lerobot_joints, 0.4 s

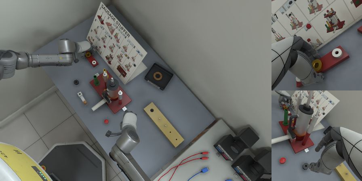R joints 33 48 -77 118 11 -52 73, 490 -92 179, -8 16 -98, 91 41 -1, 22, tips 14 24 134, 16 78 136, 7 47 80, -10 43 71. L joints 34 39 -66 55 39 -17 35, 683 378 16, 0 0 -100, -98 18 0, 36, tips 14 -23 134, 26 -74 135, 7 -75 135, -11 -43 71. Torso joints 911. Base. Camera 324 -217 1340, 27 15 -95, 65 -76 7
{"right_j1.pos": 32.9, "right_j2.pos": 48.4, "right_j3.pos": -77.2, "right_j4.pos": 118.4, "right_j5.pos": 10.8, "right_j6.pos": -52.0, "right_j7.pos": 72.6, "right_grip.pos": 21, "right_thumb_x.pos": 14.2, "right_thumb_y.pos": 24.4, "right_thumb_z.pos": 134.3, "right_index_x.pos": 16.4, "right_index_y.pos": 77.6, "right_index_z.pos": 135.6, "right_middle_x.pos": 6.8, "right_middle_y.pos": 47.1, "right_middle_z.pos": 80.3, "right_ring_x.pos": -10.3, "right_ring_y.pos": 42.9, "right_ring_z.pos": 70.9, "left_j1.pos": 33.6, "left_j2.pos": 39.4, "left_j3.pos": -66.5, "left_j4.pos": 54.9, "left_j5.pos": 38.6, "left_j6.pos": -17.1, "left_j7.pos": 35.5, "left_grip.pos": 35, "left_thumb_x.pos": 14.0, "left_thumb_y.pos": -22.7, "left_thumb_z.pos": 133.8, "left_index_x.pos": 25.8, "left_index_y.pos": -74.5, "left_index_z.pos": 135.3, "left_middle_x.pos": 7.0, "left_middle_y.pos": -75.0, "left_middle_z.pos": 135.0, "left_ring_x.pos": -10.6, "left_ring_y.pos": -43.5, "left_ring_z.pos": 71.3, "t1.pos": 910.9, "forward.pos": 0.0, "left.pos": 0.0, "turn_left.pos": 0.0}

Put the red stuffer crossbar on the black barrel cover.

{"right_j1.pos": 26.2, "right_j2.pos": 38.1, "right_j3.pos": -78.6, "right_j4.pos": 103.9, "right_j5.pos": -3.5, "right_j6.pos": -56.0, "right_j7.pos": 77.1, "right_grip.pos": 21, "right_thumb_x.pos": 14.0, "right_thumb_y.pos": 23.9, "right_thumb_z.pos": 134.5, "right_index_x.pos": 16.2, "right_index_y.pos": 77.7, "right_index_z.pos": 135.6, "right_middle_x.pos": 6.7, "right_middle_y.pos": 47.5, "right_middle_z.pos": 80.4, "right_ring_x.pos": -10.3, "right_ring_y.pos": 42.9, "right_ring_z.pos": 71.0, "left_j1.pos": 33.3, "left_j2.pos": 40.9, "left_j3.pos": -65.7, "left_j4.pos": 57.8, "left_j5.pos": 37.6, "left_j6.pos": -18.7, "left_j7.pos": 36.5, "left_grip.pos": 18, "left_thumb_x.pos": 16.8, "left_thumb_y.pos": -52.0, "left_thumb_z.pos": 125.6, "left_index_x.pos": 23.7, "left_index_y.pos": -61.4, "left_index_z.pos": 132.0, "left_middle_x.pos": 6.5, "left_middle_y.pos": -60.8, "left_middle_z.pos": 129.9, "left_ring_x.pos": -10.6, "left_ring_y.pos": -43.5, "left_ring_z.pos": 66.1, "t1.pos": 911.1, "forward.pos": 0.1, "left.pos": 0.0, "turn_left.pos": 0.0}
